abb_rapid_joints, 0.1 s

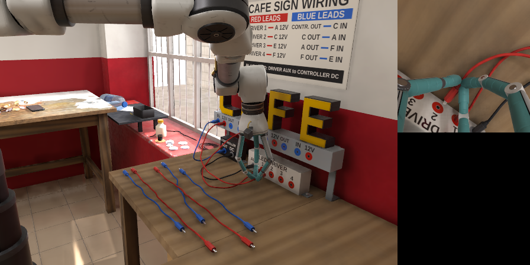R joints 95 35 -120 89 88 -58 -42, 666 -217 31, 11 -1 -99, -12 99 -2, 0, tips 0 -11 198, 1 1 199, -6 4 198. Torso joints 390. Base. Camera 53 -809 433, 54 78 -30, 82 -57 0
MoveAbsJ [94.5,35.1,-120.3,88.6,87.5,-58.4,-42.1], vmax, fine, tool0;
g_MoveTo 0.4;
Set_thumb [0.0,-10.9,198.4];
Set_index [0.9,1.2,198.9];
Set_middle [-6.4,3.6,197.8];
Set_torso [390.3];
Set_base [0.0,0.0,0.0];

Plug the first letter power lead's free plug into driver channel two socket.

MoveAbsJ [94.4,34.8,-120.2,87.9,87.9,-58.5,-41.8], vmax, fine, tool0;
g_MoveTo 5.8;
Set_thumb [0.0,1.3,194.3];
Set_index [-15.1,-8.7,190.8];
Set_middle [7.6,-4.3,191.7];
